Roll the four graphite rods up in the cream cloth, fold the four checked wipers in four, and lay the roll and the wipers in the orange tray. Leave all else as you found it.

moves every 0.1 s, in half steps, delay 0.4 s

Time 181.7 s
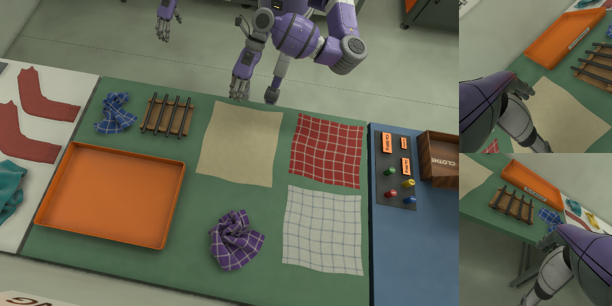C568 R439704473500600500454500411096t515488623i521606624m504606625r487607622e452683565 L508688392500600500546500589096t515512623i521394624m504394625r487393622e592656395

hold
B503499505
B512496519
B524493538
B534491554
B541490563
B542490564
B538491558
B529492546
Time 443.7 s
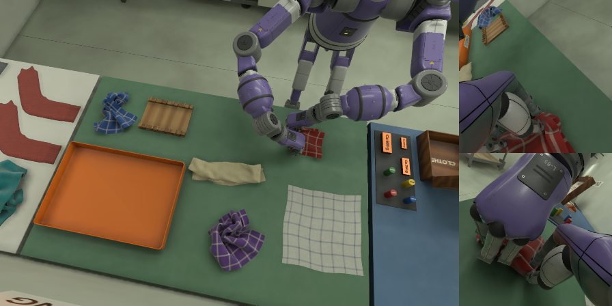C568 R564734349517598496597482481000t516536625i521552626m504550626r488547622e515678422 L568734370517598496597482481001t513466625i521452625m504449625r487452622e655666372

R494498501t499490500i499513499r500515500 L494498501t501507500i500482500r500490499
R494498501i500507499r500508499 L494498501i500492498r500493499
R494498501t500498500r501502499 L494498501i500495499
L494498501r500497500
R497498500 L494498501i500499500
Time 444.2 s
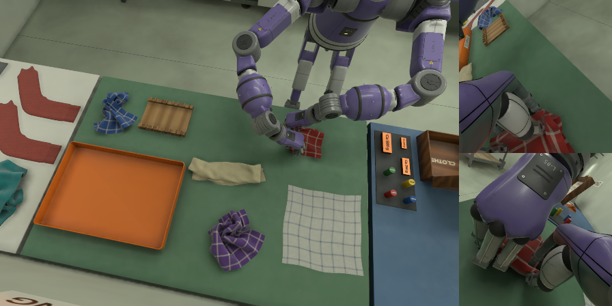C568 R562733350517598496597483481022t515528624i521566626m504565625r487566622e515678423 L567733371517598496597482481022t515472624i521436626m504435625r487437622e653666372

R494498501 L494498501e494492501
R494498501 L494498501
R494498501 L494498501
L497500500
hold
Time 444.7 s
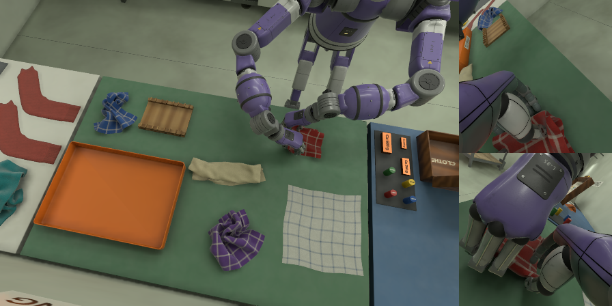C568 R561733350517598496597483481024t515527624i521567625m504566625r488567622e515678423 L565733371517598496597482481025t515473624i521434625m504434625r487433621e652666372

hold
R500496500t500498500i500502500m500502500r500502500 L499496502t500502500i500497500m500497500r500497500
R497490500502500501500t500492500i500507500m500508500r500508500 L496490502500500503500t500508500i500492500m500492500r500492500
R494482501502500504500t500490500i500509500m500510500r500509500 L496482502t500509500i500490500m500490500r500491500
R493478500 L499478502502500504500i500493500m500493500r500493500
R493476500501500506500m500503500 L499474502501500506500
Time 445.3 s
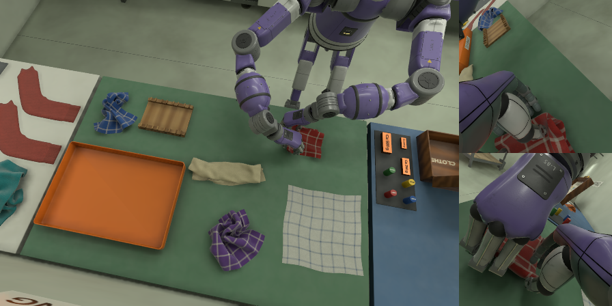C568 R561732350517598496597482481025t515527624i521567625m504567625r488568622e514677423 L565732371517598496597482481026t515473624i521433625m504433625r487433621e651665372

R494474498501500506500 L499472502501500506500
R496470499501502506500 L503470500501498506500
R494468501501504506500 L511468498503494507500
R494464501501512508500e484470509 L525466496501486508500
R496460502503522510500 L540462491500478510500
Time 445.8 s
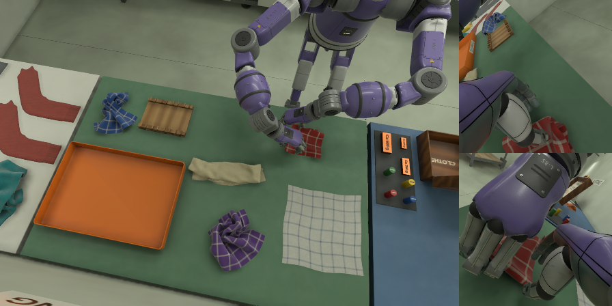C568 R559728350514599497597486481043t515518624i521576626m504576625r488576622e513674423 L564727372514599497597486481044t515482624i521424625m504424625r487423621e653663371

R497458500503530510500 L554460489500470510500e577470491
R497460500503536510500 L562460487502466511500e584470495
R497462500504538508500 L566462485500462510500
R497466500503538507500 L566466485500462507500
R499472502502536504500 L561472486499464504500
